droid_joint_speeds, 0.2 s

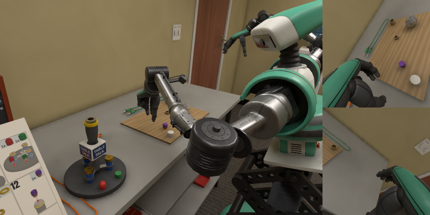R joints 62 118 -15 121 113 -74 21, 395 -376 300, 0 0 -100, 100 0 0, 96, tips 15 -12 123, 21 106 124, 4 106 125, -13 107 122, -28 104 102. L joints 70 80 -46 120 91 -66 0, 494 254 116, -1 0 -100, -79 61 1, 44, tips 15 -17 125, 24 -76 125, 6 -76 125, -10 -40 66, -22 -39 59. Torso joints 157. Base. Camera 21 890 496, 51 -76 -40, -82 -57 4

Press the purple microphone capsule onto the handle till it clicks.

[-0.01, 0.00, 0.01, 0.00, 0.00, 0.00, 0.00, 0.00, 0.000, 0.000, 0.000, 0.000, 0.000, 0.000, 0.000, 0.000, 0.000, 0.000, 0.000, 0.000, 0.000, 0.000, 0.000, 0.03, -0.54, -0.17, 0.11, -0.39, -0.09, 0.20, 0.54, 0.000, 0.000, 0.000, 0.000, 0.000, 0.000, 0.000, 0.000, 0.000, 0.000, 0.000, 0.000, 0.000, 0.000, 0.000, -0.001, 0.000, 0.000, 0.00]
